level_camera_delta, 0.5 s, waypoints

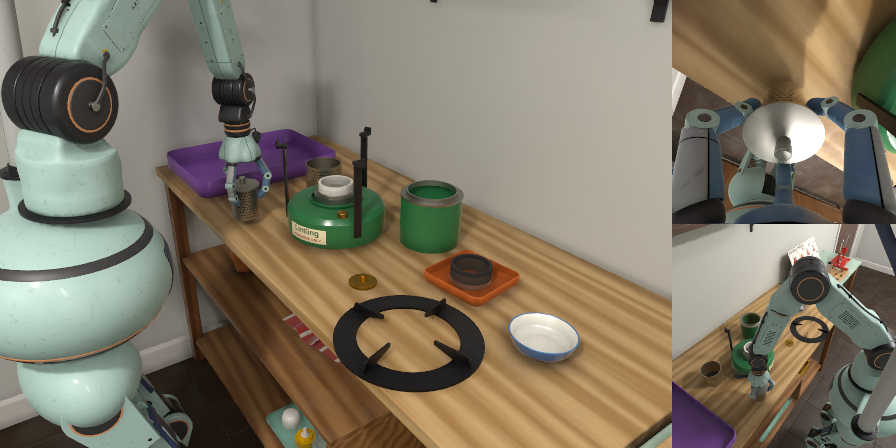R -229 516 1216, 0 100 0, 67 0 -74, 60, tips 0 -38 146, 33 19 147, -33 19 146. Base. Camera 593, -1 44 90, 100 1 0

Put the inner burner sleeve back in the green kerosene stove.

R514314496500504500485t500509498i489494497m510494497 B500500500
